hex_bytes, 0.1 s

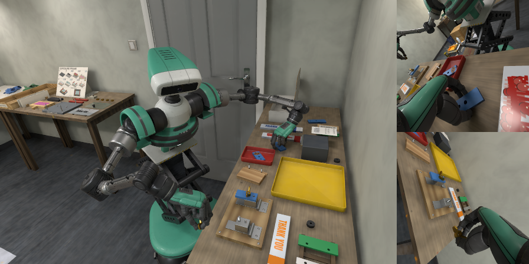R -49 577 501, 18 94 -29, 98 -13 16, 6, tips 15 31 125, 24 56 126, 6 49 124, -10 43 56, -22 42 51. L 355 695 1073, 0 100 0, 93 0 36, 34, tips 15 -21 125, 24 -69 126, 6 -70 126, -10 -40 66, -21 -39 60. Base. Camera 711, -5 47 88, 100 10 0

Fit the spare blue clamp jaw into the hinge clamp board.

800800800800800800FFF8058117F4800800800800800800800800800800800800800800800800800800CDE8007F27F580281A7F58007DB7F4800800800800800800800800800
